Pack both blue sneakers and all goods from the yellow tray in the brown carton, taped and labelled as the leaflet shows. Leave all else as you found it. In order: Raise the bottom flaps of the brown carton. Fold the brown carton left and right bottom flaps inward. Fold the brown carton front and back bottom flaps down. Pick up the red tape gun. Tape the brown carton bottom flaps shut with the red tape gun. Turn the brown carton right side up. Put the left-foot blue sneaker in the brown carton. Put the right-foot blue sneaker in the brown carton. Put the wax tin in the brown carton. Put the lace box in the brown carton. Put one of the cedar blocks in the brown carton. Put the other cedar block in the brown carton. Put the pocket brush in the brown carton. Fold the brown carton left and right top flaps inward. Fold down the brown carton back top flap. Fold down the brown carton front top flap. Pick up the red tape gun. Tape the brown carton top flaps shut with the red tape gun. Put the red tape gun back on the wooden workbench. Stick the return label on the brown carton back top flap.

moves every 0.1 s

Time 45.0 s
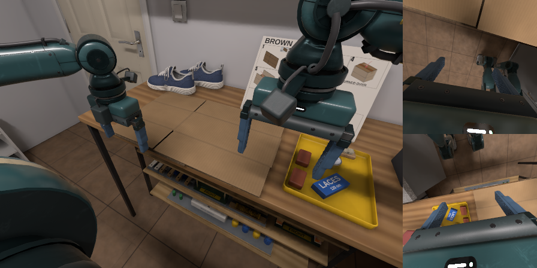C539 R532560304501600500411500546110e597514266 L452582339499600499589500454110e388527300 E528539

hold
R500498500 L500498500
R500492500e500493500 L500493500e500493500
R500485500e500485500 L500485500e500485500
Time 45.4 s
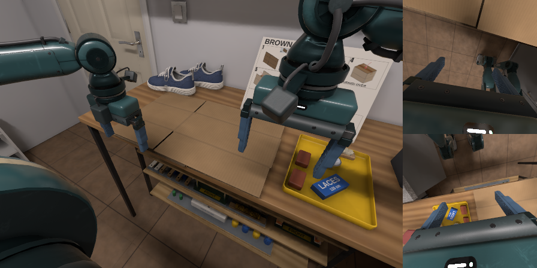C539 R532559304501600500411500546110e597515266 L452582339499600499589500454110e388528300 E528539

R500479500e500479500 L500478500e500479500
R500475500e499476500 L500474500e500476500
R500473500e499475500 L500473500e500475500
R500475500e499476500 L500475500e500476500
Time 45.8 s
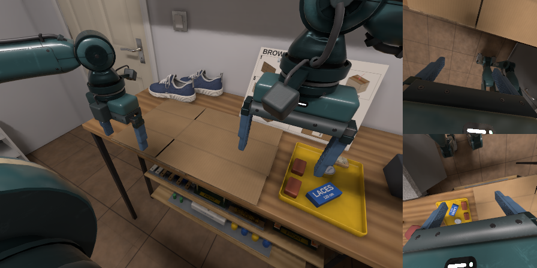C539 R532558304501600500411500546110e597515266 L452581339499600499589500454110e388528300 E528539

R500478500e500478500 L500478500e500478500
R500479500e500479500 L500479500e500478500
R500480500e500479500 L500480500e500479500
R500480500e500479500 L500480500e500479500
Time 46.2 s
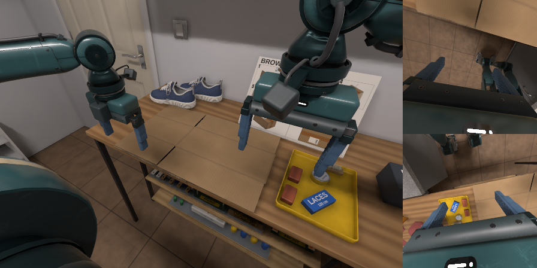C539 R532558304501600500411500546110e596515266 L452581339499600499589500454110e388527300 E528539

R500479500e500479500 L500479500e500479500
R500479500e500479500 L500479500e500479500
R500483500e501481500 L500483500e500481501
R500490500e501486501 L500490500e500486501
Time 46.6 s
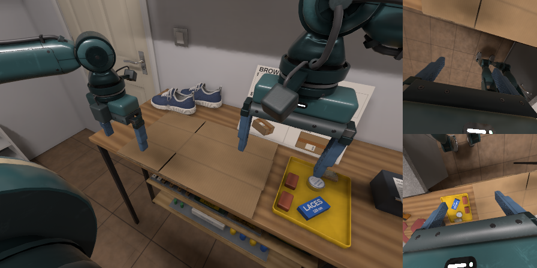C539 R532559304501600501411500546110e597515266 L452582339499600500589500454110e388527300 E528539

Le501493501
hold
hold
hold
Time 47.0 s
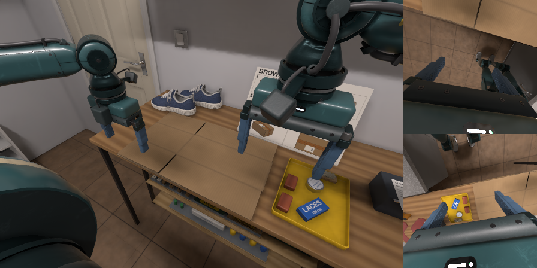C539 R532560304501600500411500546110e597514266 L452583339499600499589500454110e388527300 E528539

L500499500
R500499500
B499502500
B498506500
B497510500
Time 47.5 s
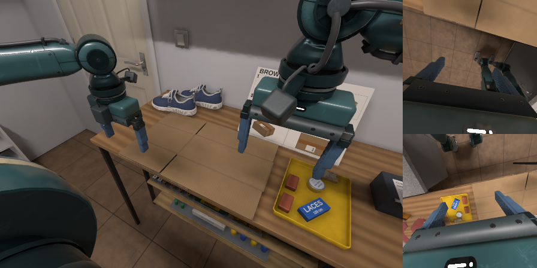C539 R532560304500600501411500546110e597514266 L452582339499600500589500454110e388527300 E528539

B496513500
B495516500
B495519499
B494522499
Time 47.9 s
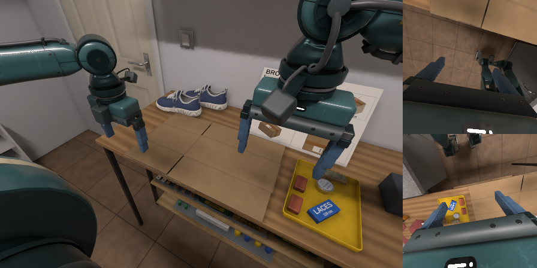C539 R532560304501600501411500546110e598514266 L452582339499600500589500454110e389527300 E528539

B493525499
B491527500
B491529500
B490532500
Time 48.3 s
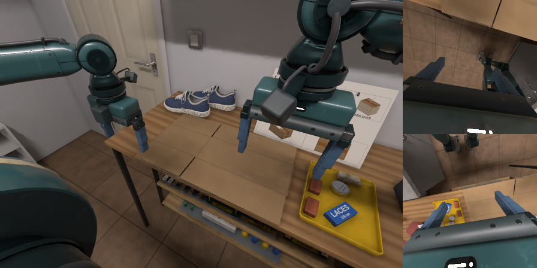C539 R532560304501600501411500546110e598514266 L452582339499600500589500454110e390527300 E528539

B490534499
B489536499
B489537499
B488538499
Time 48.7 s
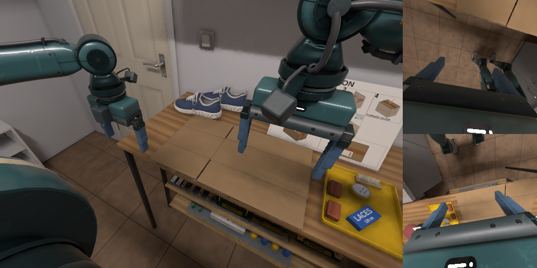C539 R532560304501600500411500546110e599514266 L452582339499600499589500454110e390527300 E528539

B488539499
B488539500
B488540500
B488540499
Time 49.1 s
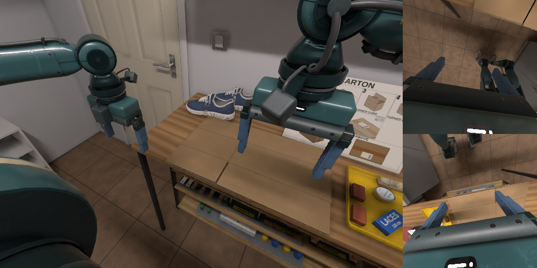C539 R532560304501600500411500546110e599514266 L452582339499600499589500454110e390527299 E528539

B488539499
B488538499
B489538499
B489537499
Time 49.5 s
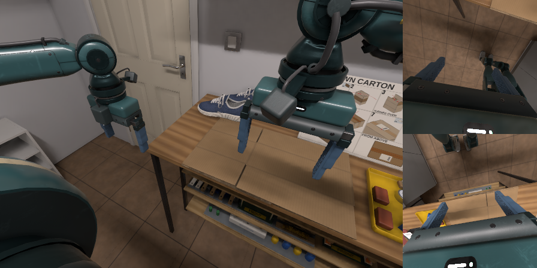C539 R532560304501600501411500546110e599514266 L452582339499600500589500454110e390527300 E528539

B489535500
B490533500
B491531499
B491529499
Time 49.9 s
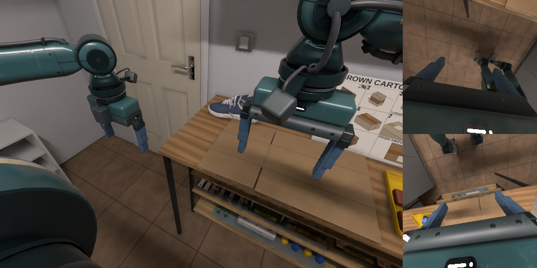C539 R532560304501600500411500546110e598514266 L452582339500600499589500454110e390527300 E528539

B492527500
B493524500
B494521500
B494518499
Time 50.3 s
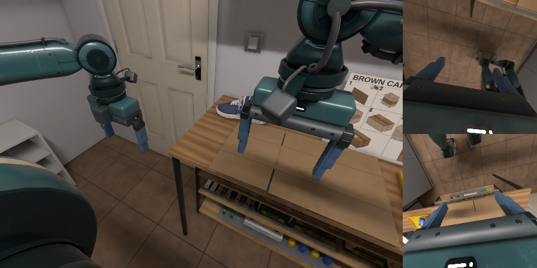C539 R532560304501600500411500546110e598514266 L452582339500600499589500454110e389527300 E528539

B495515499
B496512500
B498508500
B499505500
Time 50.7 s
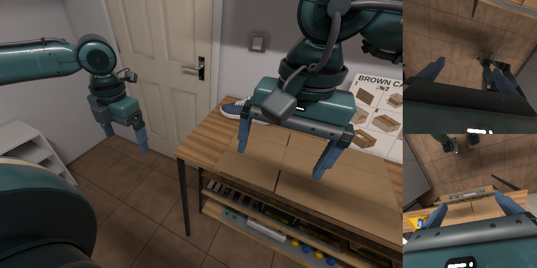C539 R532560304501600500411500546110e597514266 L452582339500600499589500454110e388527300 E528539

hold
hold
hold
E488501
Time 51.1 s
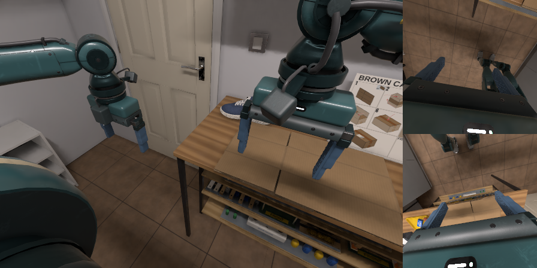C539 R532560304501600500411500546110e597514266 L452582339499600499589500454110e388527300 E528539

E462504
E430507
E408509
E405509
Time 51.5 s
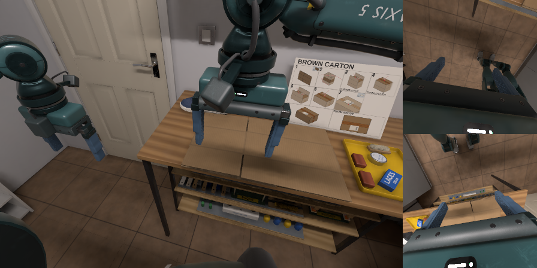C541 R509559310500600501402500519110e582514292 L423582321500600499598500480110e373526265 E512541

E425507
hold
hold
hold
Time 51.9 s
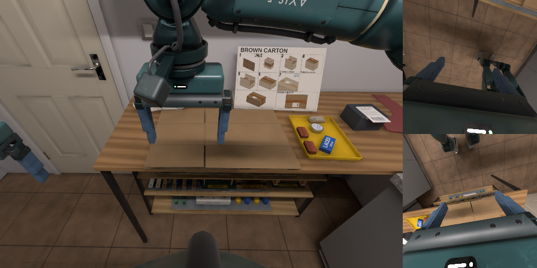C542 R493559310500600501400500499110e568513307 L406581303500600499600500501110e368526239 E500542

hold
hold
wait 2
R502510505488510501500
R504519510476520501500
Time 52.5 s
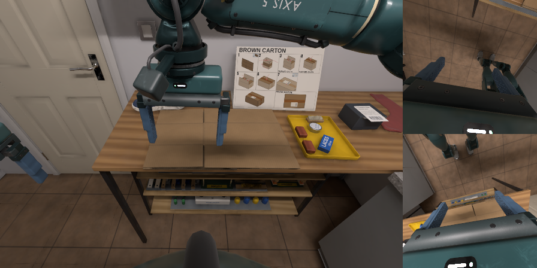C542 R493562311499599489400500509110e568515308 L406581303500600499600500501110e368526239 E500542

R505520514472525501500
R504516514473526500500
R503511513474527500500
R502509514475527499500
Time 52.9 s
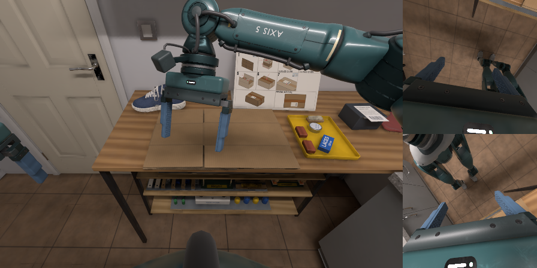C542 R495568317488588454411511544110e570527311 L406581303500600499600500501110e368526238 E500542

R502508515476527499500
R501507516476528500497
R501507516475528500500
R502507517474527500500
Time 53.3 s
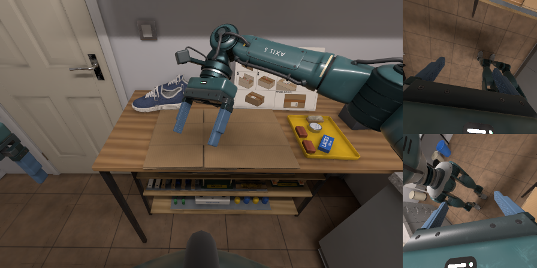C542 R495571324465566434435534568107e572538312 L406581303500600499600500501110e368526238 E500542

R501507517474526500500
R501507518474526501500e510521498
R502508518473526501500
R502508519473525500500 L501502499500501499496
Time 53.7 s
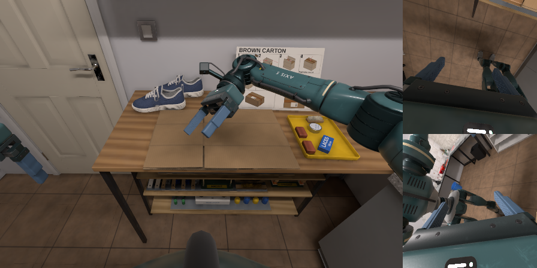C542 R496575331438539432463562569107e577548310 L406582303500600499600500501110e368526238 E500542

R502508518473523500500 L509510498501506494500e496520495
R502508518474522500500 L517518497503512489492e497518492
R502509518473522500500 L523522497505515487500
R503509519472523499497 L527521498506516487495
